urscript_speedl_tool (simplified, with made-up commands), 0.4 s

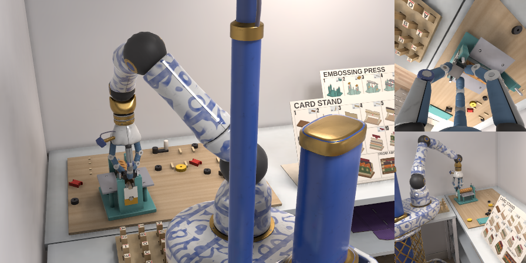R -215 775 1389, 1 100 -8, -31 7 95, 24, tips 0 -26 151, 15 9 147, -15 9 146. Base. Camera 935, 0 43 91, 100 1 0

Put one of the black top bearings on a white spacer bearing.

speedl(in_tool([0.001, 0.001, 0.016, 0.01, 0.00, 0.00]), a=5)
rq_move(239)
set_thumb([0.000, 0.000, 0.000])
set_index([0.000, 0.000, 0.000])
set_middle([0.000, 0.000, 0.000])
set_base([0.000, 0.000, 0.000])
